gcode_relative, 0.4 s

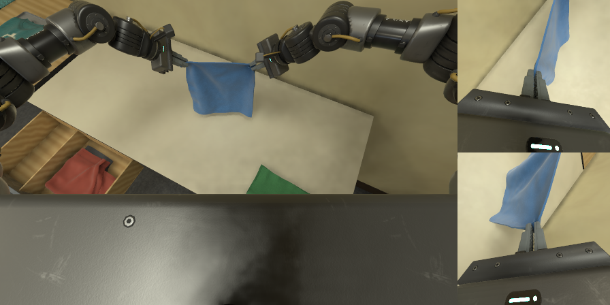R 666 -90 495, 46 48 -74, 60 45 66, 5. L 680 158 495, 40 -54 -74, -90 -7 -43, 4. Base. Head 0 66. Camera 110 0 996, 41 0 -91, 0 -100 0

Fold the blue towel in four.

T1 G91 G1 X1.7 Y-5.4 Z-7.3 A-8.7 B-7.2 C12.6 S7.0
T2 G91 G1 X1.7 Y-5.4 Z-6.4 A0.0 B0.0 C0.0 S6.1
